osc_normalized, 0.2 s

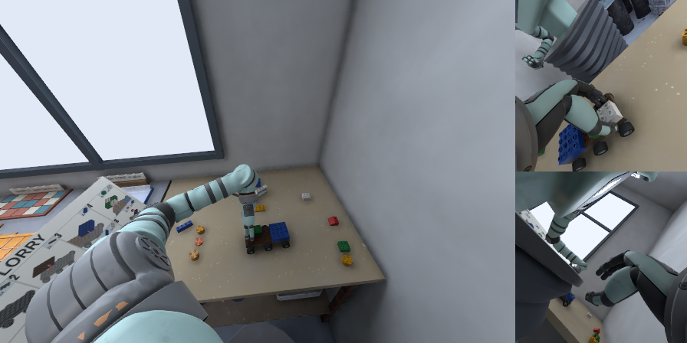R 198 -102 156, 29 82 -50, 17 47 87, 35, tips 13 16 104, 18 63 106, 4 64 105. L 335 334 59, -2 2 -100, 64 77 1, 42, tips 13 -12 105, 20 -66 105, 6 -67 106. Base. Head 40 35. Camera 103 57 622, 58 53 -63, 64 -77 -5

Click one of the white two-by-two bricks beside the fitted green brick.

[0.002, 0.002, 0.000, 0.000, 0.000, 0.000, 0.13, 0.000, 0.000, 0.000, 0.000, 0.000, 0.000, 0.000, 0.000, 0.000, 0.047, -0.010, 0.123, -0.004, 0.002, 0.111, -0.06, 0.000, 0.000, 0.000, 0.000, 0.000, 0.000, -0.006, 0.005, -0.001, 0.000, 0.000, 0.000, 0.000, 0.000]
